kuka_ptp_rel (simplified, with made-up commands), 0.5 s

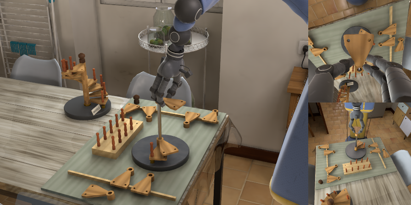R joints 119 26 -110 123 -69 5 101, 667 -24 1028, 23 5 -97, 7 99 7, 26, tips 0 -25 176, 15 25 178, -15 21 177. Torso joints 651. Base. Camera -166 1087 1735, 55 -69 -46, -79 -61 -3

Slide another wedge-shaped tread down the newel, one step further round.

PTP_REL {A1 -2.39, A2 0.38, A3 -0.55, A4 -1.35, A5 0.97, A6 0.53, A7 -3.17}
GRIP(11.3)
